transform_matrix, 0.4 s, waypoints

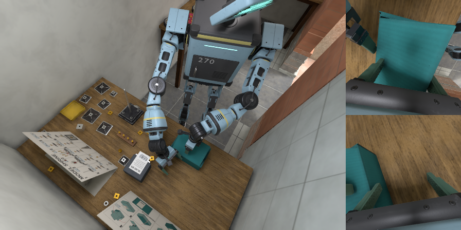R 641 -137 59, 20 49 -85, 82 -56 -14, 110. L 519 -54 107, 0 -3 -100, -92 38 -1, 90. Base. Camera 917 -154 1116, -50 -3 -86, -16 98 6
right matrix: 0.539 0.819 0.196 0.641 0.667 -0.557 0.495 -0.137 0.515 -0.136 -0.847 0.059; gripper: 0.110
left matrix: -0.382 -0.924 0.000 0.519 -0.924 0.382 -0.029 -0.054 0.027 -0.011 -1.000 0.107; gripper: 0.090
base: 0.000 0.000 0.000

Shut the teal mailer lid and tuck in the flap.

right matrix: 0.539 0.819 0.195 0.641 0.667 -0.557 0.495 -0.137 0.514 -0.137 -0.847 0.058
left matrix: -0.380 -0.923 -0.051 0.512 -0.924 0.381 -0.012 -0.051 0.031 0.042 -0.999 0.099; gripper: 0.093
